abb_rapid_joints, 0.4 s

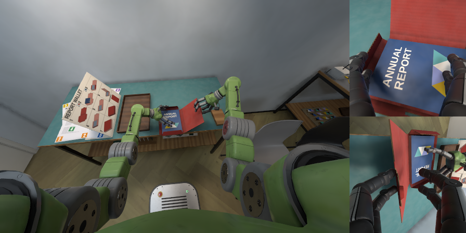R joints 19 21 57 14 83 -130 -58, 590 -217 146, -1 61 -79, -1 79 61, 41, tips 19 -28 147, 18 28 147, -18 28 147, -18 -28 147. L joints -2 14 36 29 78 -83 21, 625 -10 46, 22 -77 -60, -97 -23 -6, 126, tips 18 79 143, 18 -79 144, -18 -79 144, -18 79 144. Torso joints 724. Base. Head -5 55. Camera 106 -7 780, 57 -5 -82, -9 -100 0
T_ROB_R: MoveAbsJ [18.7,21.2,56.6,13.8,83.3,-129.9,-57.9], vmax, fine, tool0;
T_ROB_R: g_MoveTo 40.6;
T_ROB_R: Set_thumb [18.7,-28.4,146.7];
T_ROB_R: Set_index [18.4,28.3,146.8];
T_ROB_R: Set_middle [-18.4,28.3,146.8];
T_ROB_R: Set_ring [-18.4,-28.3,147.0];
T_ROB_L: MoveAbsJ [-1.6,14.5,35.8,29.5,78.2,-82.8,21.3], vmax, fine, tool0;
T_ROB_L: g_MoveTo 126.1;
T_ROB_L: Set_thumb [18.4,79.4,143.5];
T_ROB_L: Set_index [18.4,-79.3,143.6];
T_ROB_L: Set_middle [-18.4,-79.2,143.7];
T_ROB_L: Set_ring [-18.4,79.2,143.8];
Set_torso [724.2];
Set_base [0.0,0.0,0.0];
Set_head [-5.0,55.0];

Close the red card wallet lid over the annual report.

T_ROB_R: MoveAbsJ [18.7,21.6,56.3,13.7,83.3,-129.8,-57.9], vmax, fine, tool0;
T_ROB_R: g_MoveTo 39.6;
T_ROB_R: Set_thumb [18.8,-28.1,146.6];
T_ROB_R: Set_index [18.4,28.2,146.8];
T_ROB_R: Set_middle [-18.4,28.2,146.8];
T_ROB_R: Set_ring [-18.4,-28.1,147.0];
T_ROB_L: MoveAbsJ [-1.8,19.0,31.3,26.8,78.3,-80.9,18.5], vmax, fine, tool0;
T_ROB_L: Set_thumb [18.4,80.5,143.3];
T_ROB_L: Set_index [18.4,-80.6,143.4];
T_ROB_L: Set_middle [-18.4,-80.5,143.5];
T_ROB_L: Set_ring [-18.4,81.4,141.7];
Set_base [0.0,0.1,0.0];
Set_head [-5.1,54.9];
